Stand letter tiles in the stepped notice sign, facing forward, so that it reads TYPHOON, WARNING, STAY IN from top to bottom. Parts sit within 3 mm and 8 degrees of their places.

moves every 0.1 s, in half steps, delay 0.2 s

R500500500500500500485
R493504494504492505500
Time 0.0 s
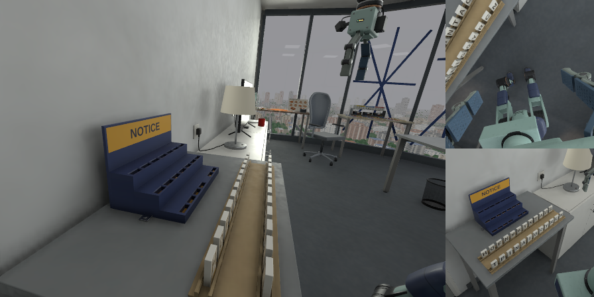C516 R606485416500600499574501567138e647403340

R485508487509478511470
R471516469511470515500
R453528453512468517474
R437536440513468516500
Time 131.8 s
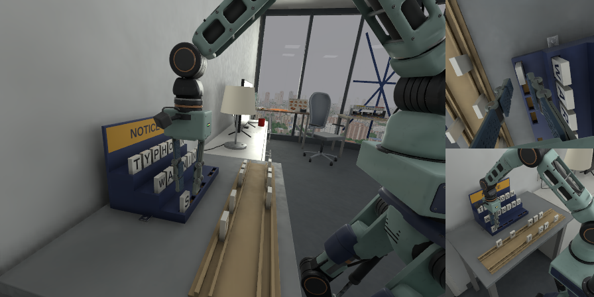C516 R487555363501600499403501523030e555430356

R562488587
R562492588
R565496589
R564498588
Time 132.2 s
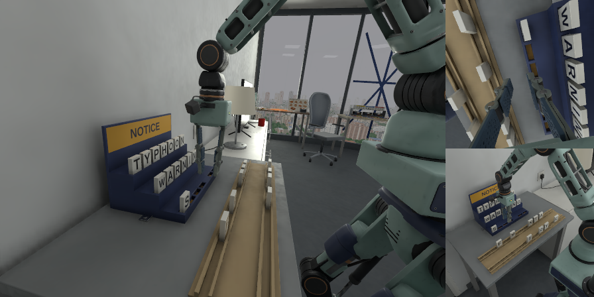C516 R500551381500600498403501523030e563423366

R563502590
R563506590e518492536
R562510588499500498500e515496535
R560512583
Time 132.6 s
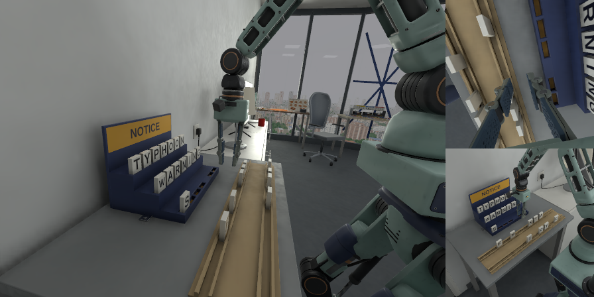C516 R514552401500600498403501523030e569419375

R550516570
R535520550
R520520526
R507516510
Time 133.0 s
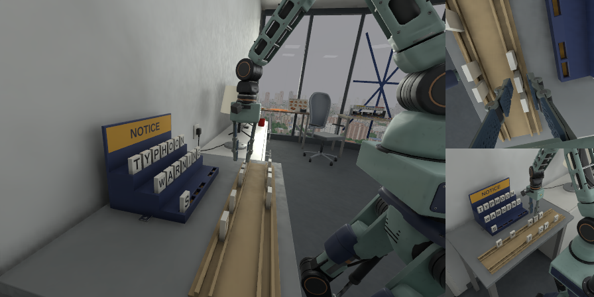C516 R525555416501600497403501523030e571420383

R500508500502500499500
hold
R500500500
hold
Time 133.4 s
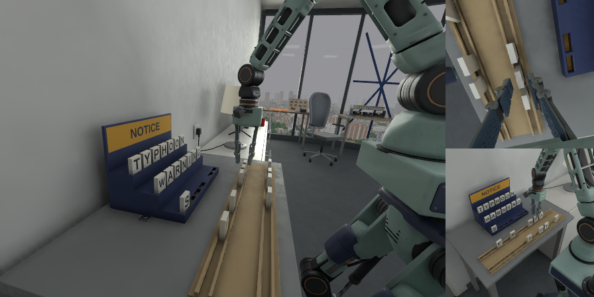C516 R525557417501600498403502523030e570421384

R500502500
R500514500
R501528502
R501534502
R500532500
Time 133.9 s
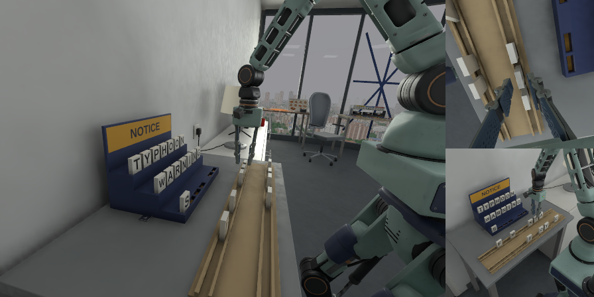C516 R526560417501600498403502523030e568422385

R500524500
R500516500
hold
hold
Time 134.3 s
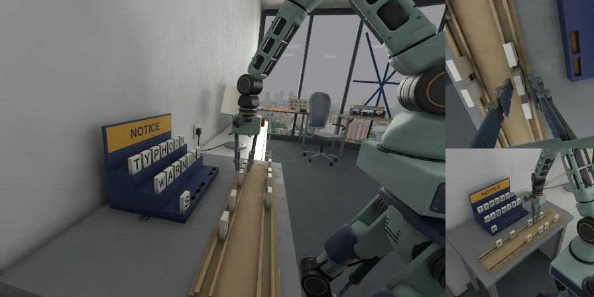C516 R526566417501600498403502523030e565425387

R500500500500500500470
hold
hold
hold
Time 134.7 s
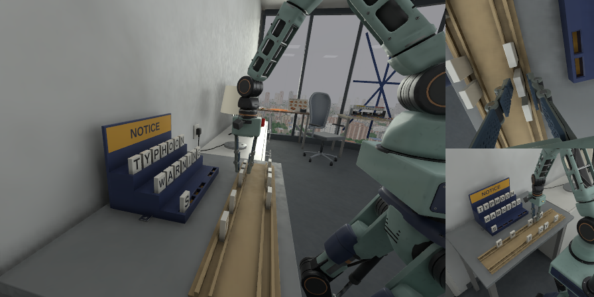C516 R526566417501600498403502523027e565425387

hold
hold
hold
hold
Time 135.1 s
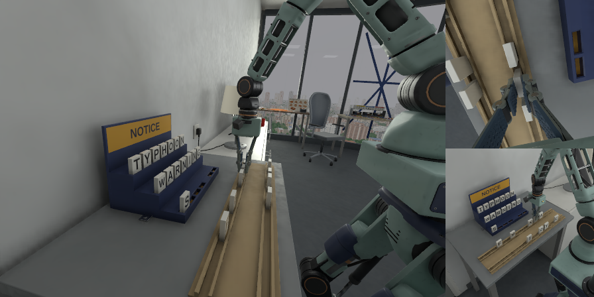C516 R526566417501600498403502523011e565425387

R500478500
R500452500
R500428500
R497420497
R487426486
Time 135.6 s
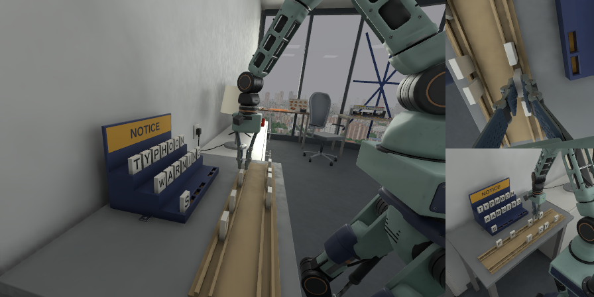C516 R526559417501600498403501523011e570420384

R476442471
R458460448
R443472433
R436482423e479506461
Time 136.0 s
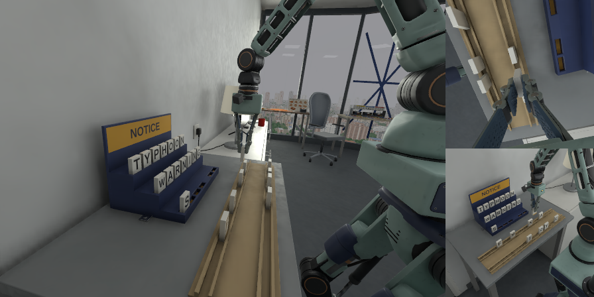C516 R522544413501600498403501523011e576416378

R434490419
R434496419
R435500421
R435504421
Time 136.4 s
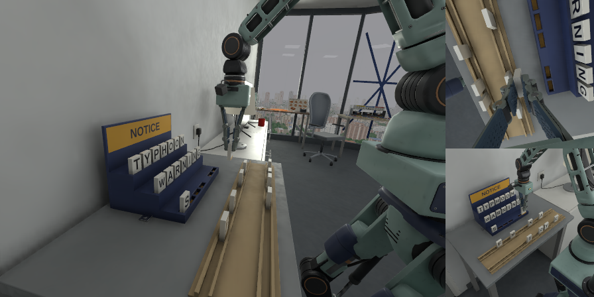C516 R508541396502600498403502523011e570418370

R435508421
R437516425
R442524432
R458530448
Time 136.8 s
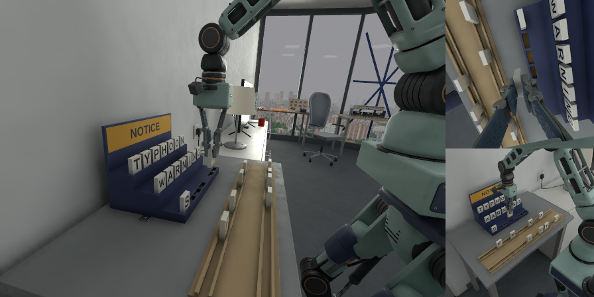C516 R494542379502600498403503523011e562423364

R474532465
R487524486
R496516495
R500506500
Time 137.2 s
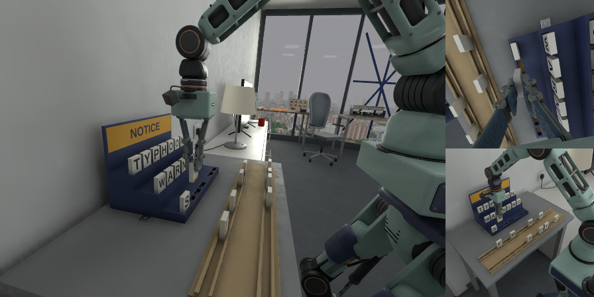C516 R486548369502600498403502523011e556429361

R501502502501500502500
hold
R500500500
R500502500
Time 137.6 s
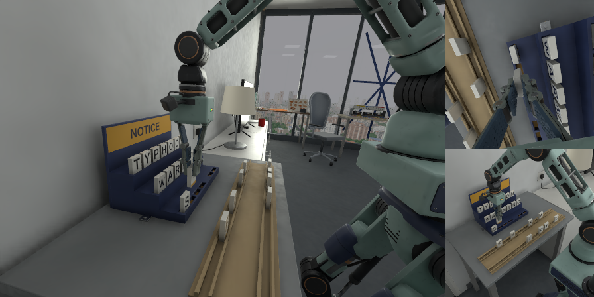C516 R486550369501600498403501523011e556429361

R500518500
R501538502
R501548502
R501548502e479524496
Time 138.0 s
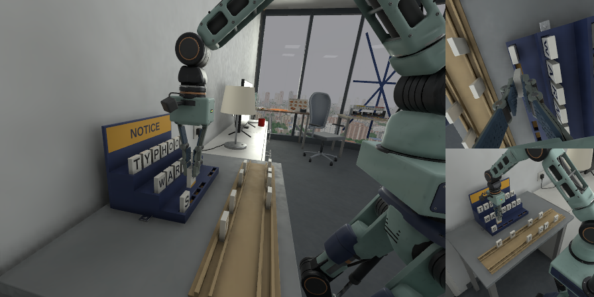C516 R486553369501600498403501523011e554431361

R500540500
R500532500
R500520500
R500514500
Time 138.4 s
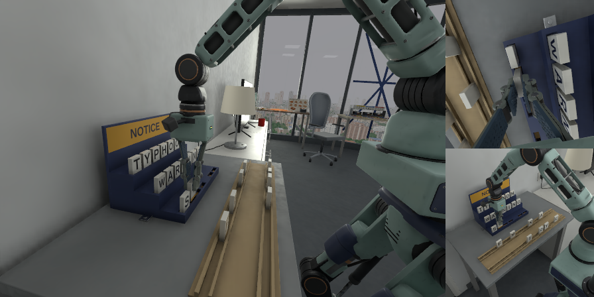C516 R486562369501600498403502523011e550435361

hold
R500502500
hold
hold
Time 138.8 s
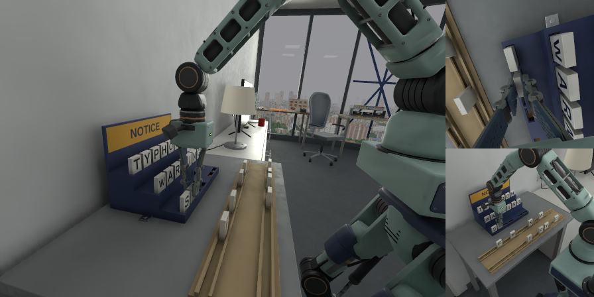C516 R486565369501600498403501523011e550436361

R500502500500500500519
hold
hold
hold
hold
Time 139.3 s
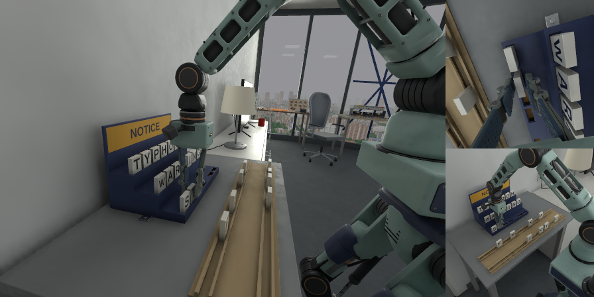C516 R486565369501600498403501523030e550436361

hold
R500486500
R500464500
R510450513
R524450535
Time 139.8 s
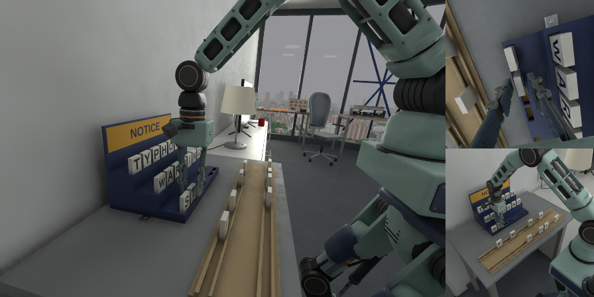C516 R486562369501600498403501523030e551434361

R542460560
R554472579
R562482588499500498500
R564490592e531476537
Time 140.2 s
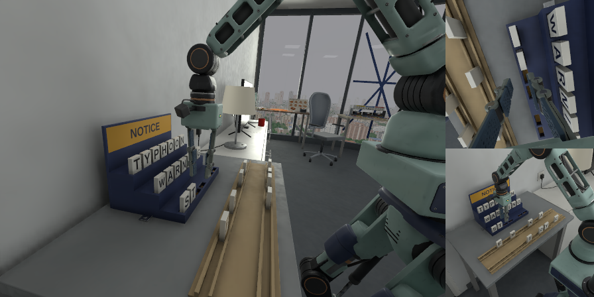C516 R494553381500600498403501523030e559426366

R563496590
R563498590
R564500592
R563504590
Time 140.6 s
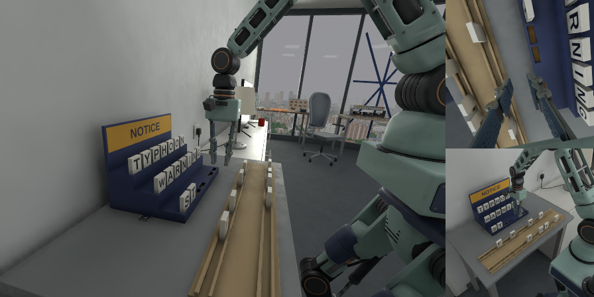C516 R508551401501600498403501523030e566422375

R563508590
R564512588
R556514578
R544518561
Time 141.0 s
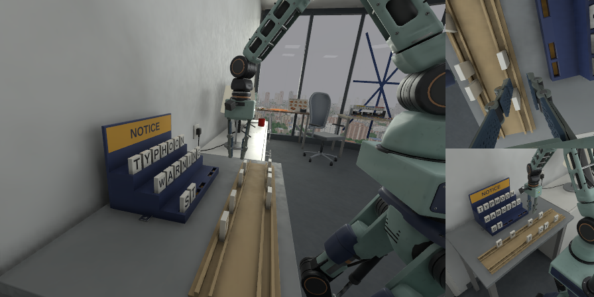C516 R522553421501600498403501523030e571420386

R528520540e493512518
R512518517e487510506
R502512504e492506501
Re496504502
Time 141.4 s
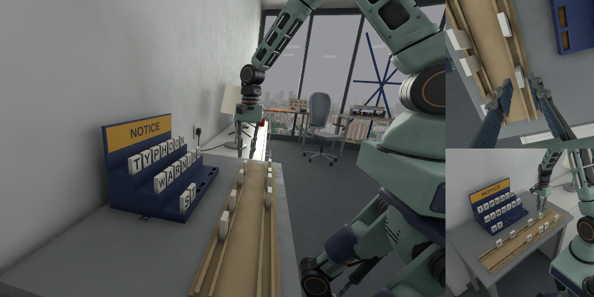C516 R528557430501600498403501523030e571422391

hold
R500500500
hold
R500508500
R500520500
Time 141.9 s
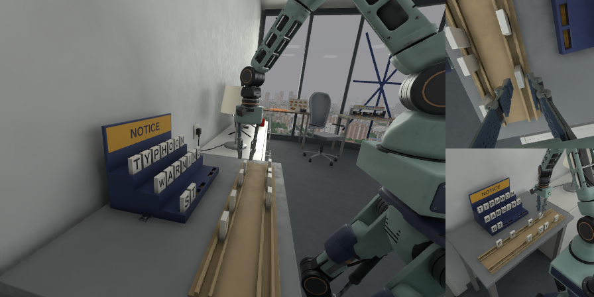C516 R528557430501600498403501523030e571423391

R500530500
R500534500
R500528500
R500520500
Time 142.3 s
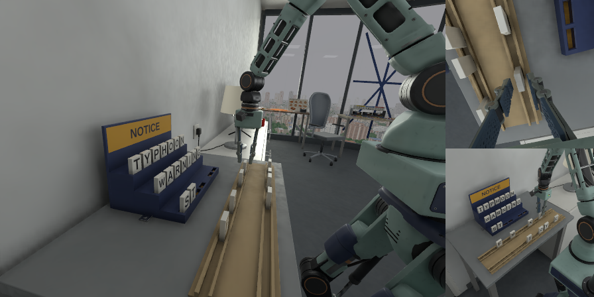C516 R528563430501600498403501523030e568425393

R500512500
hold
hold
R500500500500500500470
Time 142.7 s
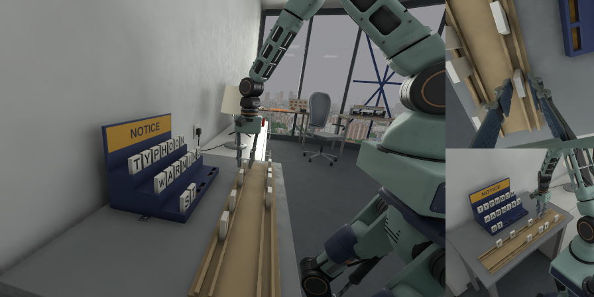C516 R528566430501600498403501523030e567427394

R500500500
hold
hold
hold
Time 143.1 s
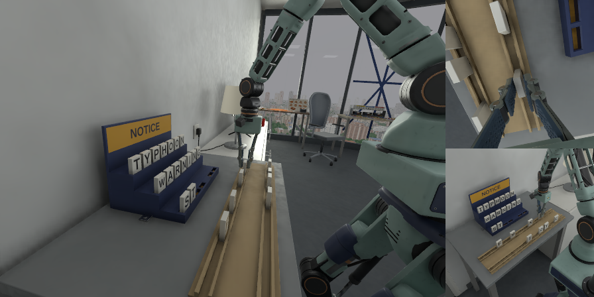C516 R528566430501600498403501523012e567427394

hold
hold
hold
R500478500
R498458496
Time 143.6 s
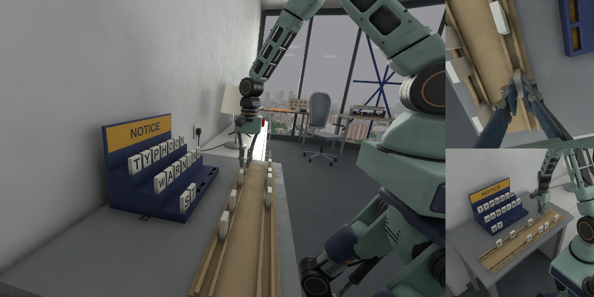C516 R528566430501600498403501523011e567427394

R485454480
R469462463
R454466444
R444470431
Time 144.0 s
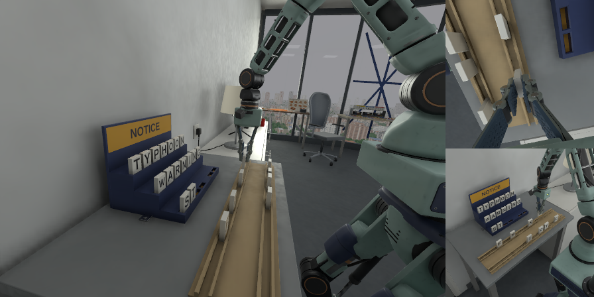C516 R525557426501600498403501523011e570423389

R439474424
R439478424
R438480422
R439482424
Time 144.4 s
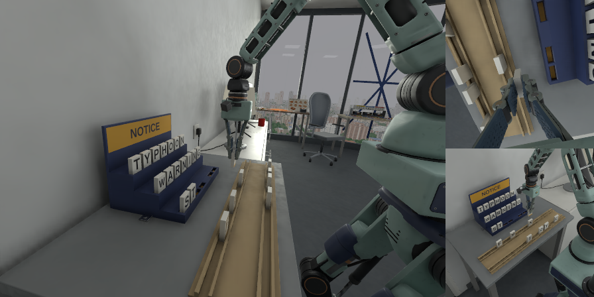C516 R512551410501600498403502523011e567421380

R439484424e480510459
R439488424
R439492424
R443496429
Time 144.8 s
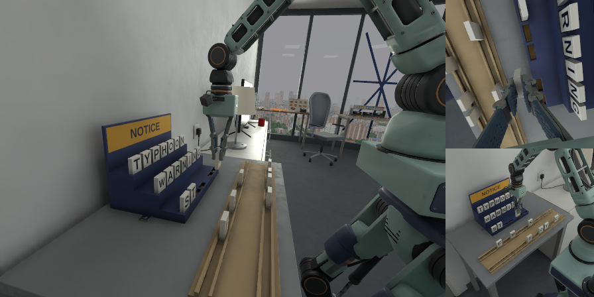C516 R499548393502600498403502523011e563424371

R454502444
R468508462
R485512480
R495512493
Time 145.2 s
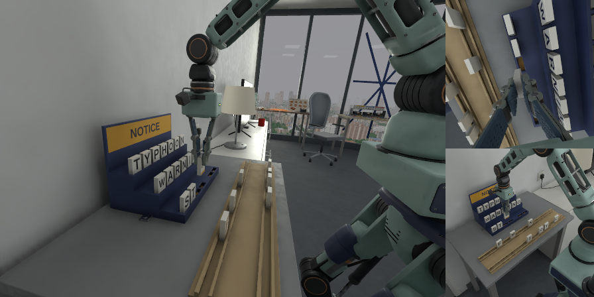C516 R489548381502600498403502523011e558428366

R500508500
hold
hold
hold
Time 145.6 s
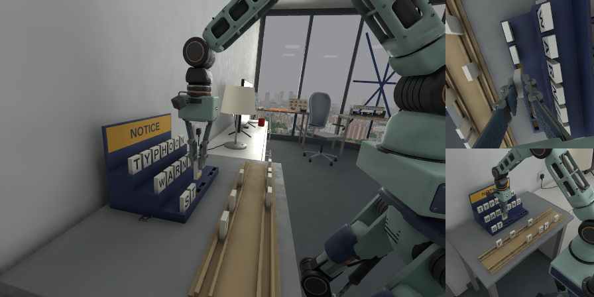C516 R489550380501600498403502523011e557428366

R498520501
R498538501
R498550501
R500548500
R500540500
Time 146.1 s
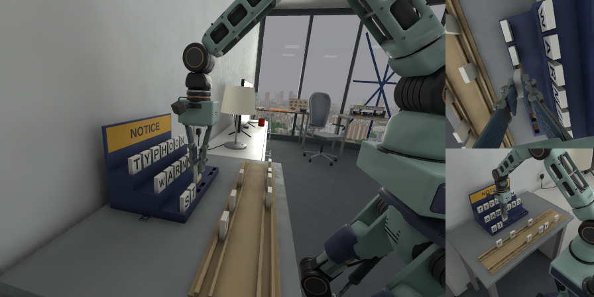C516 R488555380502600498403502523011e554432366

R500530500
R500522500
R500516500
hold
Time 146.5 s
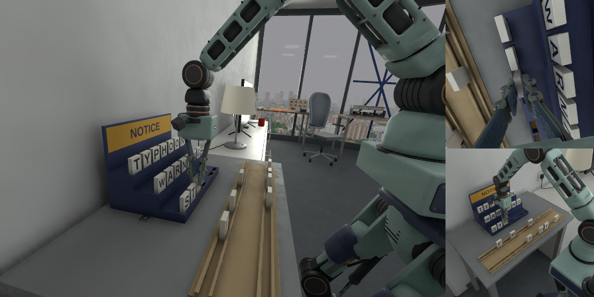C516 R488563380501600498403502523011e551435367

R500502500
hold
hold
R500502500500500500519
hold
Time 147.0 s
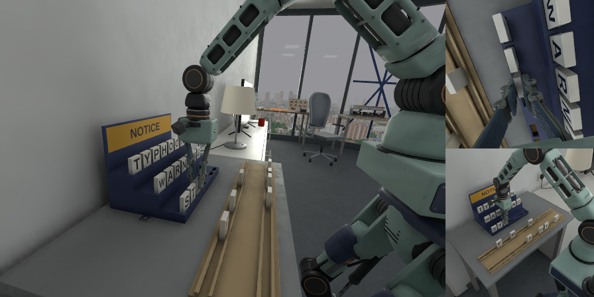C516 R488565380501600498403502523011e550436367

hold
hold
hold
hold
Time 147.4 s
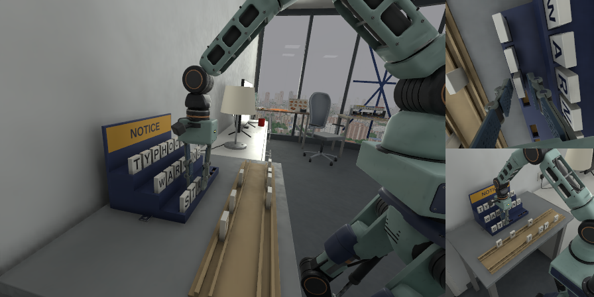C516 R488565380501600498403502523030e550436367

R500488500
R500464500
R511446504e527466493
R531440515e540456496
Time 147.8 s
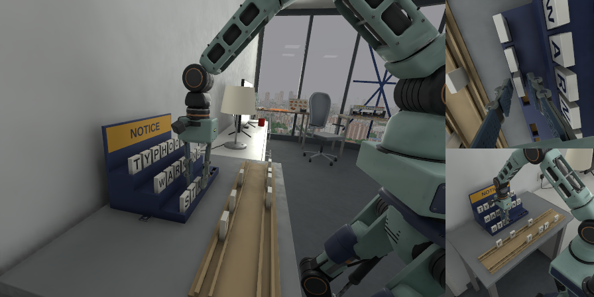C516 R488561380501600498403502523030e552434367

R553446527
R577460541
R589476549
R593488549
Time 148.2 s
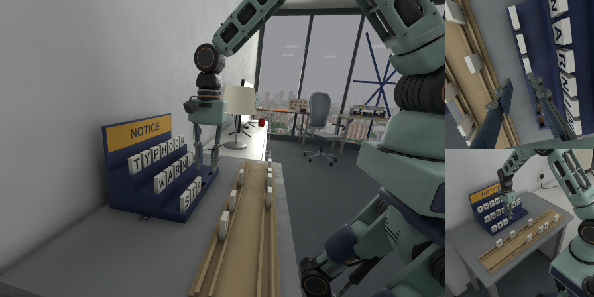C516 R499550385501600498403501523030e562423368

R596496550
R594502551
R594506551
R593510549
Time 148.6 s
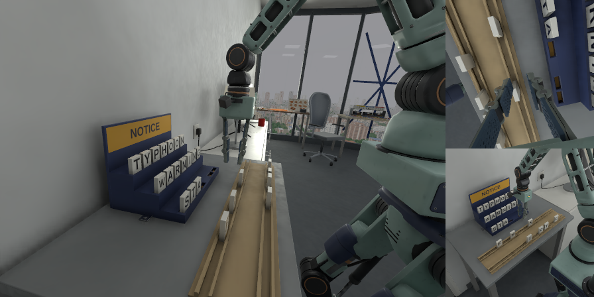C516 R519549396500600498403501523030e574416373

R592514547
R590518546
R579522542
R560524533501500497500
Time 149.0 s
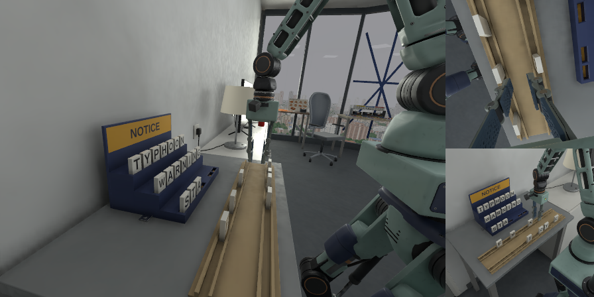C516 R540552407500600498403501523030e583412378

R537524519
R517520508
R505512502e487506499
hold
